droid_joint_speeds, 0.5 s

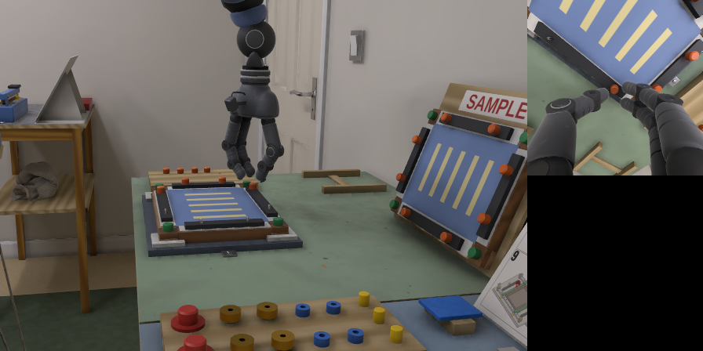R joints 114 16 -116 103 -66 18 37, 734 16 85, 0 0 -100, -75 66 0, 20, tips 0 -22 177, 15 20 178, -15 21 178. Torso joints 624. Base. Camera 721 -1117 339, 3 97 -23, 100 -2 3

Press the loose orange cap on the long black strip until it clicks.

[-0.03, -0.02, 0.02, 0.05, 0.00, -0.04, 0.07, 0.87, 0.000, 0.000, 0.000, 0.000, 0.000, 0.000, 0.000, 0.000, 0.000, 0.000, 0.000, 0.000, 0.000]
